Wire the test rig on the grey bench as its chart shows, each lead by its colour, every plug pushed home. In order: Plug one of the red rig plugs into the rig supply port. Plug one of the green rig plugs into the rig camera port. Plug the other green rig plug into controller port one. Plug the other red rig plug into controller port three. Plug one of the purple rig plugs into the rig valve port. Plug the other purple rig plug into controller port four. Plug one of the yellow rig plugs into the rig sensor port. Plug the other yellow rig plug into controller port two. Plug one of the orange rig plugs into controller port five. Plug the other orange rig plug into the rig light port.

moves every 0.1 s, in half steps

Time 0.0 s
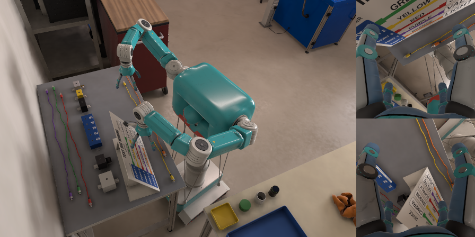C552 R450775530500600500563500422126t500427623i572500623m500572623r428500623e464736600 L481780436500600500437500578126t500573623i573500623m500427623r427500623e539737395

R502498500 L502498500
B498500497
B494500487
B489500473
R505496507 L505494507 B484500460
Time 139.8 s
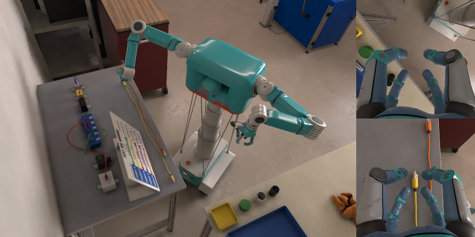C552 R429831598472574561587547482031t500476622i520500622m500520622r480500622e457754627 L604787446488599501438492578039t500526623i526500623m500474623r474500623e680753445

Rt500500501
hold
hold
Ri501500500m500501500r499500500
R502496501
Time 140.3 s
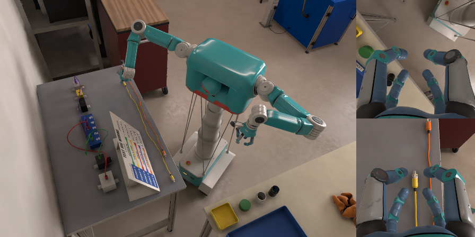C552 R429831598472574561587547482038t500475623i526500623m500526623r474500623e457754627 L604787446488599501438492578039t500526623i526500623m500474623r474500623e680753445

hold
hold
hold
R497518507499498502500
R491540514499496502500
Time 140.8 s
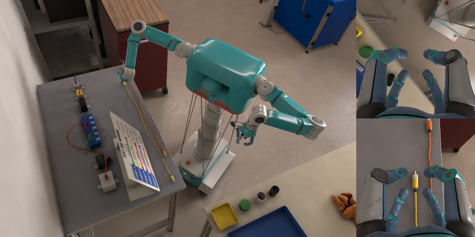C552 R429834599471574560586547483038t500474623i526500623m500526623r474500623e457755627 L604787446488599501438492578039t500526623i526500623m500474623r474500623e680753445

R492558518500496500500
R492564516500496500500
R496552509
R498532504e495516491
R500514500e496504489
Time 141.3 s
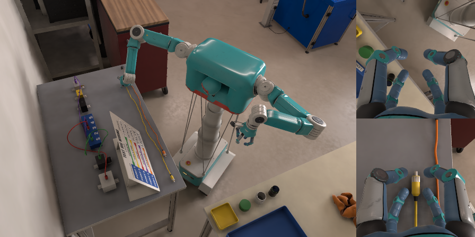C552 R427847602470574560587548485038t500474623i526500623m500526623r474500623e456762626 L604787446488599501438492578039t500526623i526500623m500474623r474500623e680753445

Re498500495
R502498501
hold
Rt500505500i496500500m500496500r504500500
R501506503i495500500m500495500r505500500
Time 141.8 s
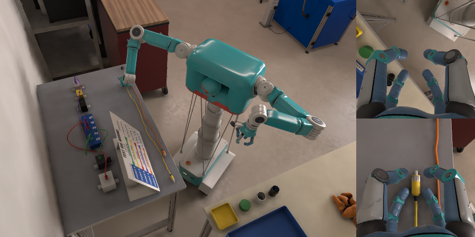C552 R427847601470574560587548485034t500477623i524500623m500524623r476500623e456762625 L604787446488599501438492578039t500526623i526500623m500474623r474500623e680754445

R501514503t500506500i495500500m500495500r505500500
R502512501t500505500i495500500m500495500r505500500
R500506500t500505500i495500500m500495500r505500500
Rt500505500i495500500m500495500r505500500
Rt500505500i494500500m500499500r501500500
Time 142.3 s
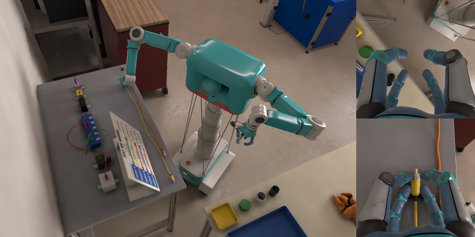C552 R427850601470574560587548485020t500485623i517500623m500518624r482500623e455763625 L604787446488599501438492578039t500526623i526500623m500474623r474500623e680754445

R501502503t500505500i494500500m500501500r499500500
Rt500505500i494500500
Rt500506500i494500500m500501500r499500500
Rt500506500i494500500
Rt500506499i494500499
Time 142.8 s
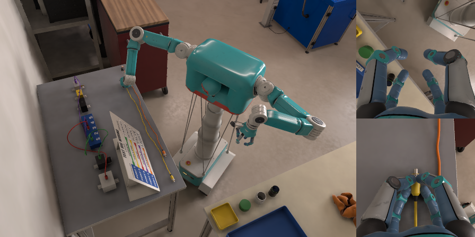C552 R427850601470574560587548485012t500492624i509500624m500518623r482500623e455763625 L604787446488599501438492578039t500526623i526500623m500474623r474500623e680754445

Rt500501499i493500499
Rt500507496i490500495m500492497r508500497
Rt500519488i474500481m500475486r525500486
Rt500528478i464500464m500463471r537500471
Rt500529474i461500458m500462466r539500466
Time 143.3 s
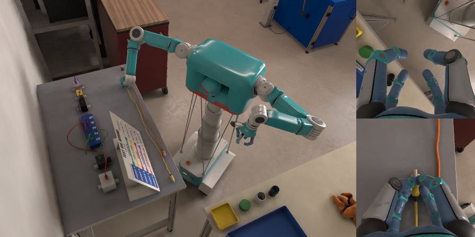C552 R427849602470574560586548485005t500496622i506500623m500515622r485500622e455763625 L604787446488599501438492578039t500526623i526500623m500474623r474500623e680754445

Rm500463467
R500502500t500527476i463500460r537500467
R502496501
R502488501t500526477
R500476500
